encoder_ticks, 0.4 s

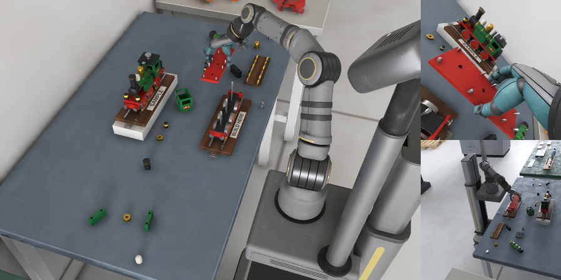R joints 87 32 47 76 6 56 -53, 425 -359 178, 1 0 -100, 100 1 1, 53, tips 13 7 105, 20 72 105, 5 72 105. Torso joints 465. Base. Camera 78 757 1061, 22 -64 -74, -95 -31 -1
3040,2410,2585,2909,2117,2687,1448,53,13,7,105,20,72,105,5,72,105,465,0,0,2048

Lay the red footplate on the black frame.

3043,2405,2587,2913,2119,2686,1448,38,13,27,103,19,63,105,5,61,103,465,-5,8,2048
